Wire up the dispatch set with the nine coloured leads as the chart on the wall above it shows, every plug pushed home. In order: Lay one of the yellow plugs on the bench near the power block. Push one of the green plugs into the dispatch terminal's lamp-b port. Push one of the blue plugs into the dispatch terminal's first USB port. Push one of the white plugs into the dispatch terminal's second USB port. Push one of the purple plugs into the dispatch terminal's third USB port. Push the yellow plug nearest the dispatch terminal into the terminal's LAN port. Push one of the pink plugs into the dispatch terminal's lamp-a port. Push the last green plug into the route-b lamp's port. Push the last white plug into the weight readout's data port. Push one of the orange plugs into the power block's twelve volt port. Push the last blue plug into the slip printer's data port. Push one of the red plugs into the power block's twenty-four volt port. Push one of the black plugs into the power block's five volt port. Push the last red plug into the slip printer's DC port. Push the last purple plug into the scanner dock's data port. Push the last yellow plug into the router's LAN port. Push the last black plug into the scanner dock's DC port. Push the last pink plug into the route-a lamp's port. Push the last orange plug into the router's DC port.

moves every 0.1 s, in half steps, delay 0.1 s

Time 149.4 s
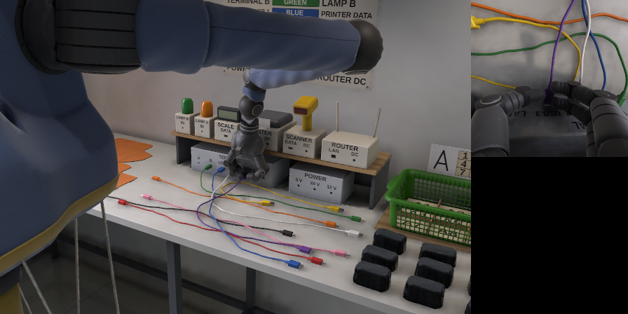C521 R509658620496598517411488545008t500482659i515510659m485514660e562536520

R499496508489500481500
R500496507
R503498508499500498500
R506500508502500503500
R506498508502500503500
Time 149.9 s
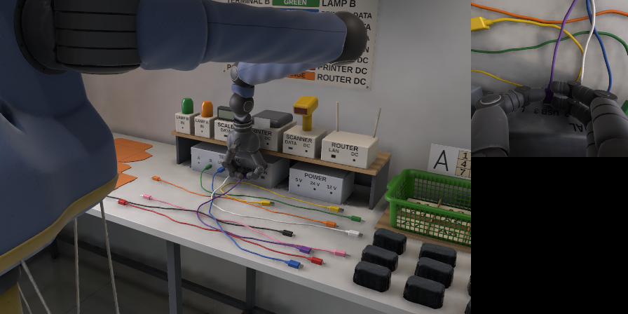C521 R509658620504599512411498545008t500482659i515510659m485514660e559534525

R505498511502502503500
R505498511501502504500
R504498509501500504500
R503498508502500503500
R503498508502500503500
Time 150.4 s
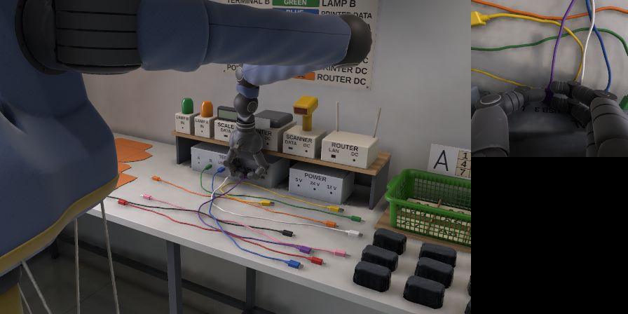C521 R509658621500599514411494545008t500482659i515510659m485514660e561535522

R504498509
hold
hold
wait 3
R501498504
R498498501t500514492m500487494
